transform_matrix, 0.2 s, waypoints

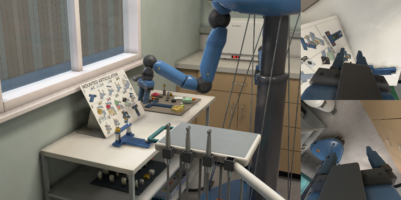R 319 -456 883, 0 0 -100, 0 -100 0, 94. L 323 539 930, 12 13 -98, -99 3 -12, 40. Base. Camera -1419 1698 1563, 79 -55 -29, -57 -82 -1
right matrix: 1.000 0.000 -0.001 0.319 0.000 -1.000 -0.001 -0.456 -0.001 0.001 -1.000 0.883; gripper: 0.094
left matrix: -0.009 -0.992 0.124 0.323 -0.991 0.026 0.133 0.539 -0.135 -0.121 -0.983 0.930; gripper: 0.040
base: 0.000 0.000 0.000

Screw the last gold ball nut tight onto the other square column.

right matrix: 1.000 0.000 0.000 0.319 0.000 -1.000 0.000 -0.456 0.000 0.000 -1.000 0.883
left matrix: -0.078 -0.988 0.133 0.354 -0.988 0.095 0.124 0.496 -0.135 -0.121 -0.983 0.924
